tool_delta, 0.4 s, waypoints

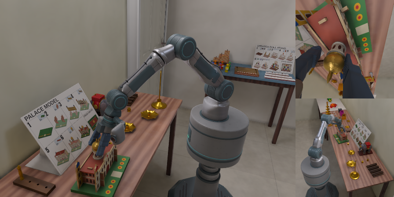R -192 637 787, -30 92 -25, 62 -1 -79, 63. Base. Camera 778, 1 43 90, 100 -3 0

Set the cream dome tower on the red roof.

R500500499500500500502 B500500500
